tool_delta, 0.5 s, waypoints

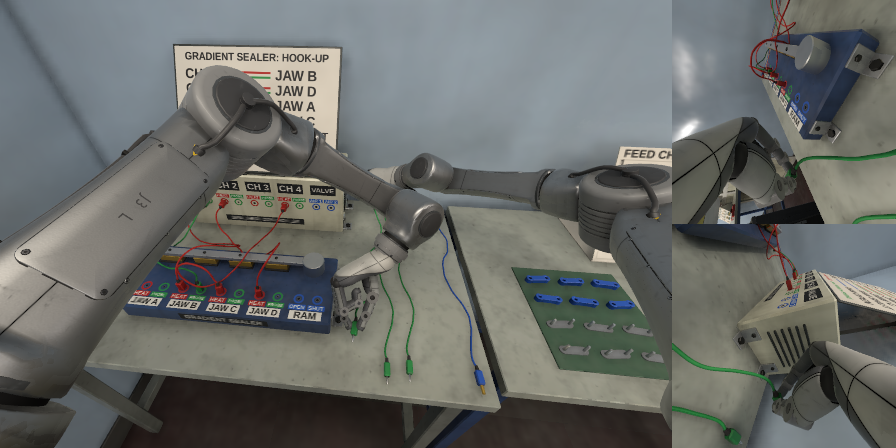R 121 498 698, 7 78 62, -97 -9 23, 0, tips 17 40 133, 18 61 135, 7 47 70, -11 45 61. L 33 491 270, 0 78 -62, 100 -3 -4, 0, tips 17 -38 133, 22 -60 135, 7 -49 68, -11 -47 60. Base. Head 0 41. Camera 583, 0 66 75, 100 0 0

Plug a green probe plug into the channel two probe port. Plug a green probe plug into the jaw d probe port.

R483514419487511525500t505538480i508463478m500501498r500500500 L486434395477505481500t505462481i503536478m500500500r500500500
